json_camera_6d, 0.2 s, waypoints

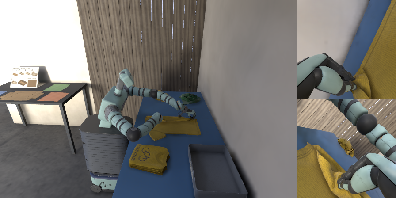R 77 184 1518, 7 63 77, 10 -78 62, 0, tips 11 34 104, 17 35 103, 3 40 106. L 400 172 1540, 31 69 65, -94 15 30, 0, tips 14 -31 105, 18 -42 106, 4 -40 104. Base. Camera 848, -2 -91 -42
{"right": {"position": [0.077, 0.184, 1.518], "rotation": [-0.992, -0.033, 0.119, 0.101, -0.776, 0.622], "gripper": 0.000, "thumb": [0.011, 0.034, 0.104], "index": [0.017, 0.035, 0.103], "middle": [0.003, 0.040, 0.106]}, "left": {"position": [0.400, 0.172, 1.540], "rotation": [-0.111, 0.705, -0.700, -0.943, 0.146, 0.297], "gripper": 0.000, "thumb": [0.014, -0.031, 0.105], "index": [0.018, -0.042, 0.106], "middle": [0.004, -0.040, 0.104]}, "base": [0.000, 0.000, 0.000]}

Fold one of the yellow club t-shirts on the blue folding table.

{"right": {"position": [0.078, 0.167, 1.518], "rotation": [-0.992, -0.033, 0.120, 0.100, -0.776, 0.622], "gripper": 0.000, "thumb": [0.018, 0.070, 0.082], "index": [0.015, 0.016, 0.090], "middle": [0.005, 0.025, 0.097]}, "left": {"position": [0.401, 0.158, 1.544], "rotation": [-0.112, 0.705, -0.700, -0.943, 0.146, 0.298], "gripper": 0.000, "thumb": [0.018, -0.070, 0.082], "index": [0.014, -0.016, 0.090], "middle": [0.004, -0.029, 0.097]}, "base": [0.000, 0.000, 0.000]}
